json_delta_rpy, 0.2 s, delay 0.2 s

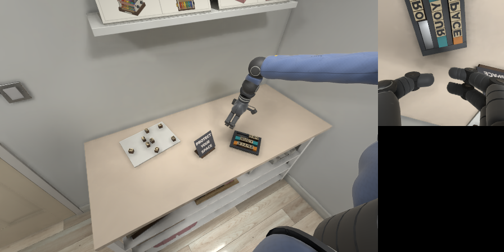R 739 -510 116, 11 11 -99, -54 84 4, 24, tips 0 -24 158, 15 23 160, -15 22 160. Camera 134 -36 810, 67 -23 -70, -32 -95 0

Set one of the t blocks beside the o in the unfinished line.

{"arm": {"position": {"x": 23.9, "y": 41.9, "z": 8.4}, "rotation": {"roll": -0.1, "pitch": -0.4, "yaw": -2.6}}}
